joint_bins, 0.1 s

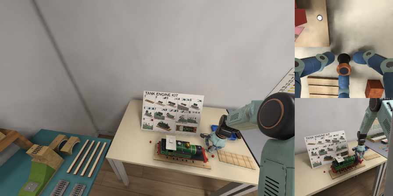R joints 15 36 102 4 33 12, 463 -132 22, 0 0 -100, 86 -51 0, 33, tips 0 -24 146, 21 12 147, -21 12 147. Torso joints 256. Base. Camera 58 224 716, 77 12 -63, 16 -99 0

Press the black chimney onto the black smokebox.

128 128 128 128 128 128 41 128 128 128 128 128 128 128 128 128 128 128 128 128
